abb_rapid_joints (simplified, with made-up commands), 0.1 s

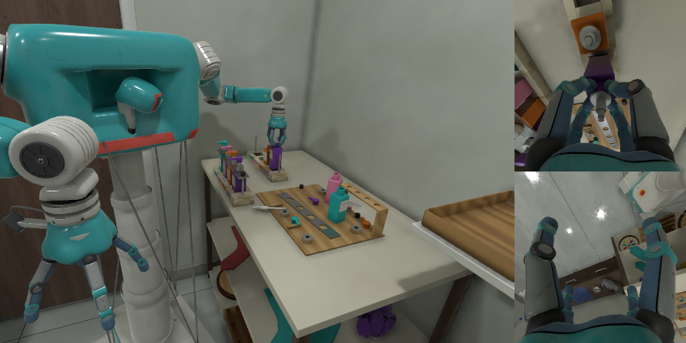R joints 68 46 -69 92 -100 86 148, 485 -202 214, 0 0 -100, 0 100 0, 126, tips 0 -73 123, 72 0 123, 0 72 123, -72 0 123. L joints -53 38 51 113 -116 94 72, 21 638 163, 1 0 -100, -24 97 -1, 20, tips 0 16 122, 16 0 123, 0 -17 122, -17 0 123. Torso joints 580. Base. Camera 867 -232 542, -68 62 -40, 66 75 4
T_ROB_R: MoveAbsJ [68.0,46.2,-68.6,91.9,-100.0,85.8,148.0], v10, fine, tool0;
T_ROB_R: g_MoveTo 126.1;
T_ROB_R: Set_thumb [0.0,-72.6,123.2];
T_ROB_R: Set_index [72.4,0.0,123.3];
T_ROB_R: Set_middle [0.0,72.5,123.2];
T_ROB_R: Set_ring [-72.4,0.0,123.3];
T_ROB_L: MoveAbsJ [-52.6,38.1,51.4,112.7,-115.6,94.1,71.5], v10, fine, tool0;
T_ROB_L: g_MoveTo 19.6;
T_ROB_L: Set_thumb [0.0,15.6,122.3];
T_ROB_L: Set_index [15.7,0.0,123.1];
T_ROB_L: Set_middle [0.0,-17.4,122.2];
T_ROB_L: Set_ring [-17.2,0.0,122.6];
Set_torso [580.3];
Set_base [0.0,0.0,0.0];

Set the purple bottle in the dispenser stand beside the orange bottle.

T_ROB_R: Set_thumb [0.0,-72.5,123.2];
T_ROB_R: Set_index [72.3,0.0,123.3];
T_ROB_R: Set_middle [0.0,72.3,123.3];
T_ROB_R: Set_ring [-72.3,0.0,123.3];
T_ROB_L: MoveAbsJ [-52.5,37.7,51.2,112.4,-116.1,93.9,72.5], v20, fine, tool0;
T_ROB_L: g_MoveTo 4.6;
T_ROB_L: Set_thumb [0.0,-0.1,113.5];
T_ROB_L: Set_index [-10.0,0.0,107.2];
T_ROB_L: Set_middle [1.0,5.5,108.4];
T_ROB_L: Set_ring [7.7,0.0,107.7];
Set_base [0.1,0.0,0.0];
